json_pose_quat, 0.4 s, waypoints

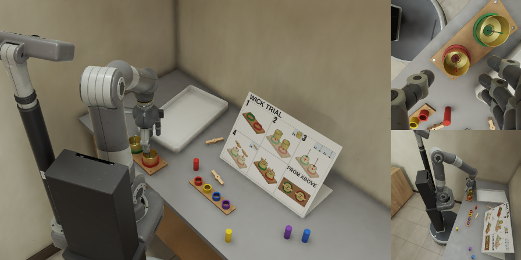R 383 61 134, 0 0 -100, 97 26 0, 69, tips 0 -46 180, 30 55 182, 0 47 182, -30 56 183. Base. Camera -742 -513 1339, 70 24 -68, 33 -94 1
{"arm": {"position": [0.383, 0.061, 0.134], "rotation": [0.001, -0.608, -0.794, 0.000], "gripper": 0.069, "thumb": [0.000, -0.046, 0.180], "index": [0.030, 0.055, 0.182], "middle": [0.000, 0.047, 0.182], "ring": [-0.030, 0.056, 0.183]}, "base": [0.000, 0.000, 0.000]}

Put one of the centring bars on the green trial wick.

{"arm": {"rotation": [0.001, -0.608, -0.794, -0.001], "gripper": 0.152, "thumb": [0.000, -0.092, 0.176], "index": [0.030, 0.119, 0.161], "middle": [0.000, 0.091, 0.178], "ring": [-0.030, 0.119, 0.161]}, "base": [0.000, 0.000, -0.001]}
